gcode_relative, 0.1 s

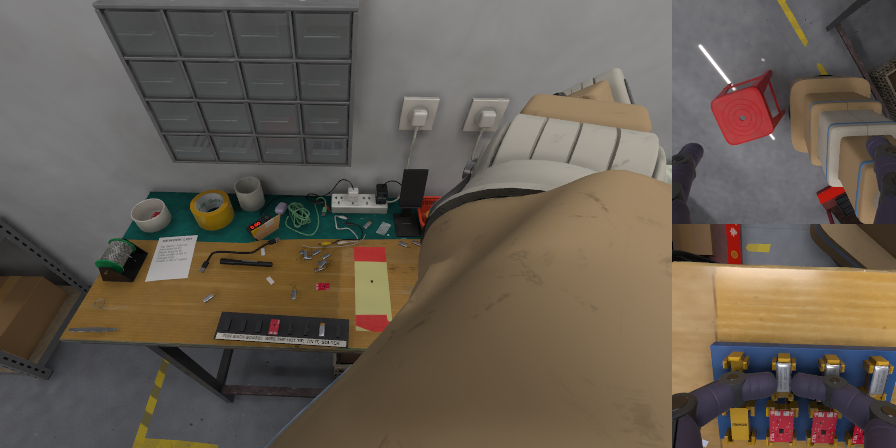R -144 -551 20, 0 -1 -100, 84 54 0, 9, tips 0 -13 130, 0 12 131. L 279 283 339, 0 0 -100, 0 -100 0, 126, tips 0 75 146, 0 -74 147. Base. Head -55 50. Camera 58 -65 688, 37 -53 -77, -82 -57 0

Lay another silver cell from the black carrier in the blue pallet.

T1 G91 G1 X0.0 Y0.0 Z0.0 A0.0 B0.0 C0.0 S18.3
